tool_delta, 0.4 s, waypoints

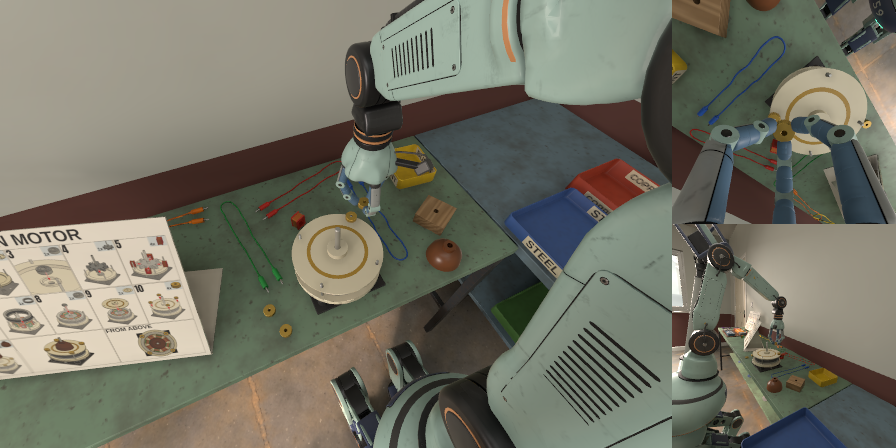R 56 438 363, 0 100 -1, -73 -1 -68, 19, tips 0 -18 146, 16 9 146, -14 9 146. Base. Head -25 55. Camera 623, 0 82 57, 100 0 0

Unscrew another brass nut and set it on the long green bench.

R422463506500499599485t500514493i484489490m513489492 B500500500 E499500
